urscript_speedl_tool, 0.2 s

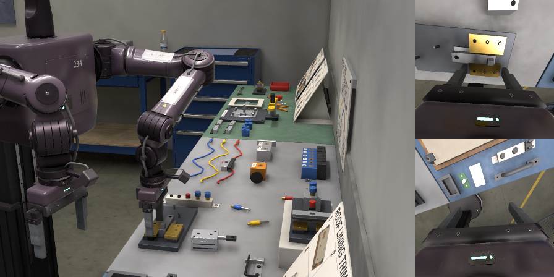R -289 483 864, 0 100 0, -43 0 -90, 110. L -150 647 1226, 0 100 0, -21 0 -98, 80. Base. Camera 694, 0 31 95, 100 1 0

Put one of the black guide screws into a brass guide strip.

speedl(in_tool([0.000, 0.000, 0.000, 0.00, 0.00, 0.00]), a=5) # right
rq_move(0) # right
speedl(in_tool([0.003, -0.080, -0.128, 0.00, 0.00, 0.00]), a=5) # left
rq_move(71) # left
set_base([0.000, 0.000, 0.00])
